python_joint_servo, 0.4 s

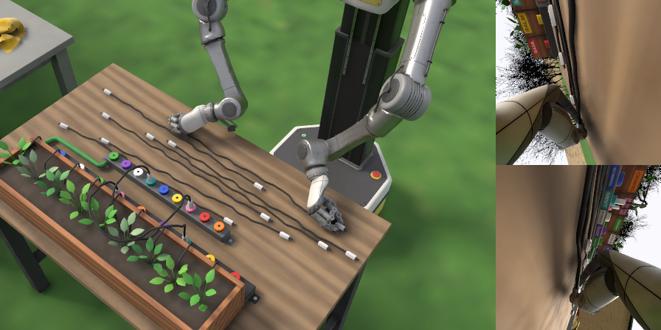R joints 44 30 -98 72 5 -97 68, 597 -341 16, -9 -89 -44, 100 -9 -4, 0, tips 17 39 134, 17 64 135, 7 47 74, -11 43 65. L joints 58 28 -123 76 22 -92 83, 609 325 16, -2 90 -44, -100 0 3, 0, tips 17 -39 133, 17 -64 135, 7 -47 76, -11 -44 67. Torso joints 867. Base. Camera 1484 634 1340, -52 -38 -77, -61 79 2
right.servo_j([0.768, 0.529, -1.716, 1.252, 0.086, -1.685, 1.191])
right.gripper.move(0.000)
right.move_thumb(0.017, 0.039, 0.134)
right.move_index(0.017, 0.064, 0.135)
right.move_middle(0.007, 0.047, 0.074)
right.move_ring(-0.011, 0.043, 0.065)
left.servo_j([1.017, 0.481, -2.145, 1.322, 0.382, -1.604, 1.450])
left.gripper.move(0.000)
left.move_thumb(0.017, -0.039, 0.133)
left.move_index(0.017, -0.064, 0.135)
left.move_middle(0.007, -0.047, 0.076)
left.move_ring(-0.011, -0.044, 0.067)
torso.move(0.867)
base.move(0.000, 0.000, 0.000)

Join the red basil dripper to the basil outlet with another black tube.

right.servo_j([0.800, 0.579, -1.689, 1.388, 0.098, -1.771, 1.158])
right.move_thumb(0.017, 0.054, 0.129)
right.move_index(0.020, 0.049, 0.130)
right.move_middle(0.007, 0.047, 0.069)
right.move_ring(-0.011, 0.045, 0.061)
left.servo_j([1.067, 0.531, -2.111, 1.456, 0.391, -1.681, 1.431])
left.move_thumb(0.018, -0.054, 0.129)
left.move_index(0.020, -0.048, 0.129)
left.move_middle(0.007, -0.047, 0.072)
left.move_ring(-0.011, -0.045, 0.063)
